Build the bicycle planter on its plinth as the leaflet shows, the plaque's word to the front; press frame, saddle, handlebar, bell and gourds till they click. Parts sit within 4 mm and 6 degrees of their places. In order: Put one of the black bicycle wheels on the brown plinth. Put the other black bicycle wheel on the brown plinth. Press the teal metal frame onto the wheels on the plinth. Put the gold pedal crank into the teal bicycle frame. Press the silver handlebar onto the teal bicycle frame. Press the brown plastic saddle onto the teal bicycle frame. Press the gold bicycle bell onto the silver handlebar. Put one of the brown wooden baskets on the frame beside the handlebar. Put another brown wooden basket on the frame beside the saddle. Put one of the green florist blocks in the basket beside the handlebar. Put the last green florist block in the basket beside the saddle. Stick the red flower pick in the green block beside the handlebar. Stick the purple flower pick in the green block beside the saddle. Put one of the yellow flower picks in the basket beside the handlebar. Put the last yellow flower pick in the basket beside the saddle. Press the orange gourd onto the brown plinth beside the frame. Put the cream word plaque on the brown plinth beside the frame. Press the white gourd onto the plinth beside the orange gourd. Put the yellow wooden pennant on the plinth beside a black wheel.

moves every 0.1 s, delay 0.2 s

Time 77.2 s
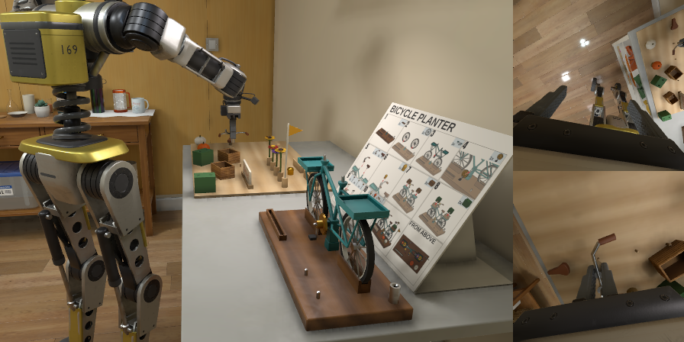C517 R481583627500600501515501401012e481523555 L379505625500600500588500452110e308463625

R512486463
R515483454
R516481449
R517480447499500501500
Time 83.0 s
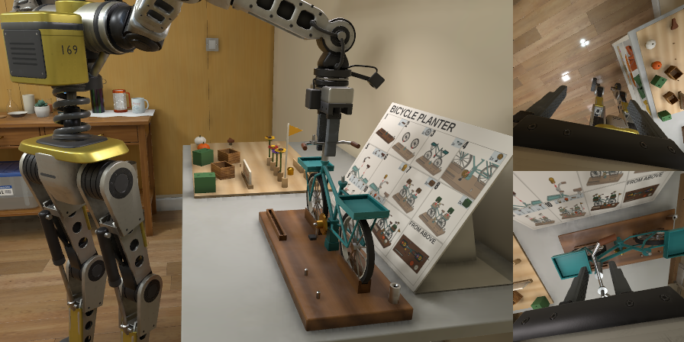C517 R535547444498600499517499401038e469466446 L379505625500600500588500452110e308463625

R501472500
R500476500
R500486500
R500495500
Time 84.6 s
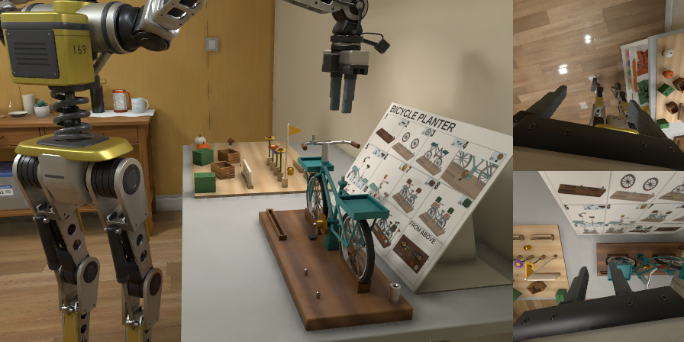C517 R550533482498600499539499408038e480461465 L356505622500600500597500474110e289463608

B500500576
B500500572
B500500566
B500500558
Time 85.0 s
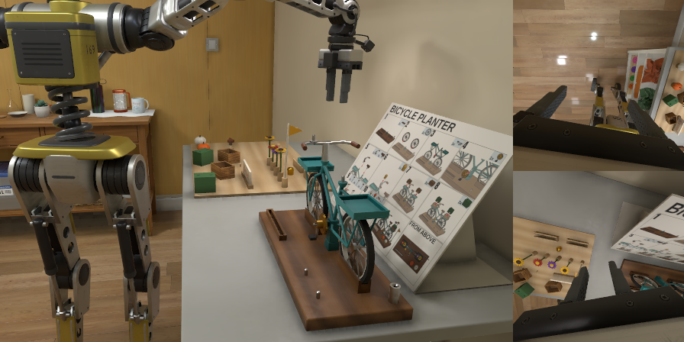C517 R554533522498600498559499419038e491461490 L334505614500600500600500496110e272463585

R501500499 B500500547
B500500536
B500500524
R500500499
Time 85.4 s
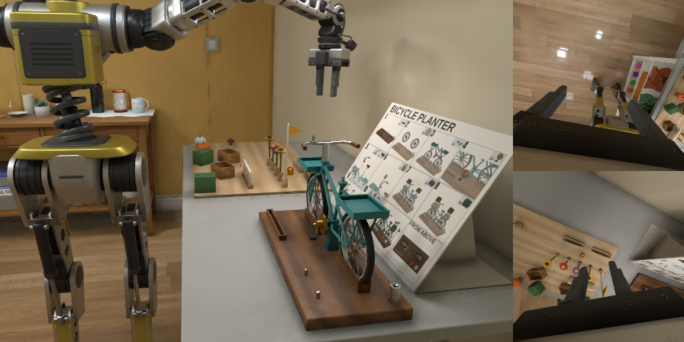C517 R553533550499600498571499430038e495461510 L320505605500600500599500513110e263463565

R500500498500501500500 L501500501
hold
hold
hold
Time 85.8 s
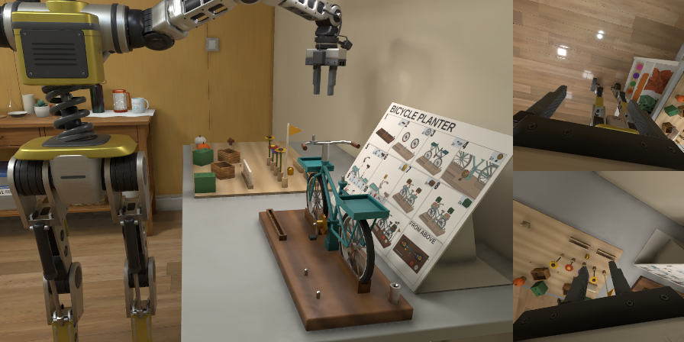C517 R552533554499600498573499432038e496461514 L318505604500600500599500515110e261463560

R489506513500496500535
R478512526500492500500
R471516536500489500500
R468518539500488500500
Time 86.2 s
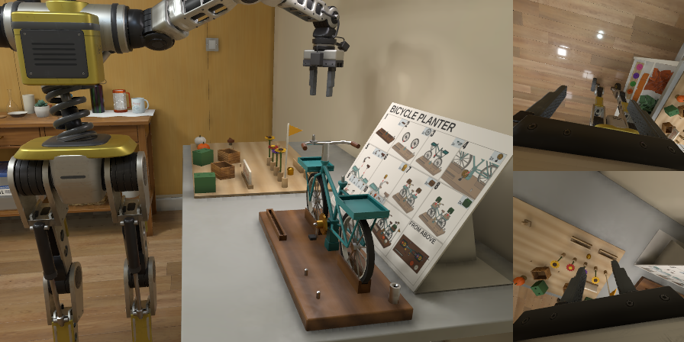C517 R549534558499600498575499434061e496461514 L318505604500600500599500515110e261463561

R466519541501487500500
R466518541501487500500
R466518541501487500500
R466519541501487500500
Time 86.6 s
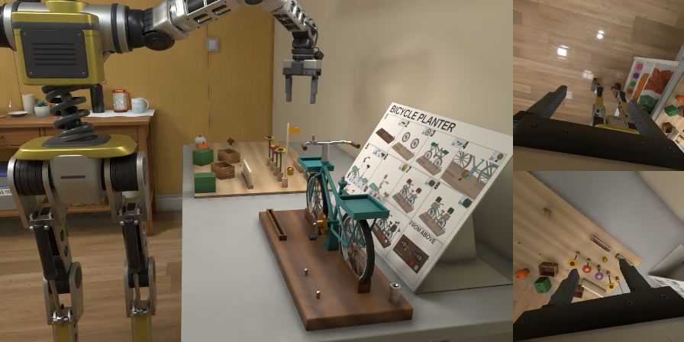C517 R537541572500600498585499447073e498462519 L318505604500600500599500515110e261463561

R466519540500487500500
R466519540500487500500
R466518541501487501500
R466518541501487501500
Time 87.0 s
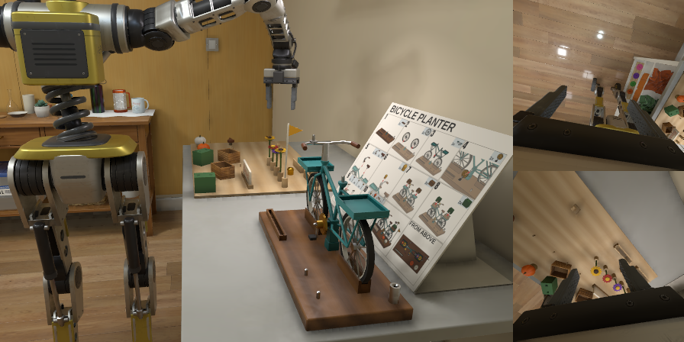C517 R521550592500600498594499466073e502465528 L318505604500600500599500515110e261463561

R466518541501487500500
R466519541501488500500
R467519541501488500500
R467519540500487500500
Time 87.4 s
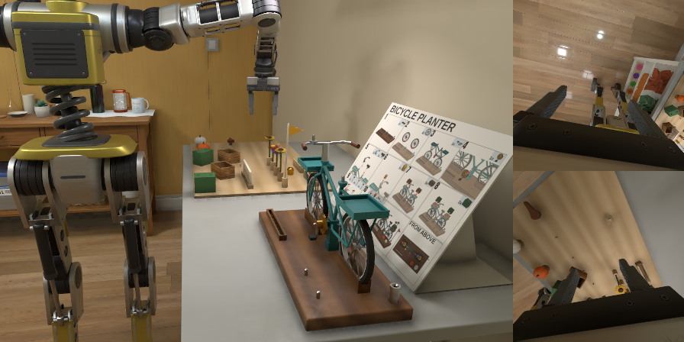C517 R507558610500600499599500485073e506474542 L318505604500600500599500515110e261463561

R466519541500487500500
R466518541501487500500
R466518541501487500500
R467518540501488500500
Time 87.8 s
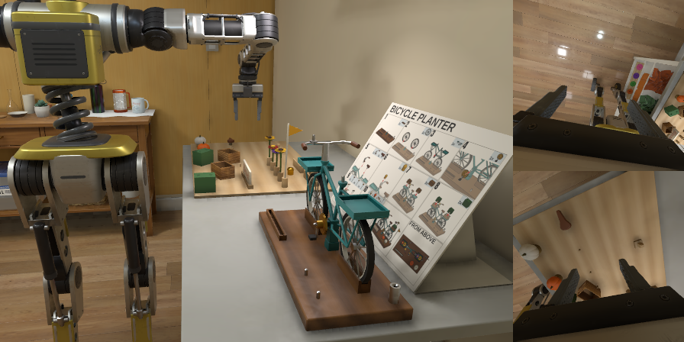C517 R493566628500600499600500504073e506488559 L318505604500600500599500515110e261463561

R470516536501489500500
R475513530501490500500
R485507518
R495503506
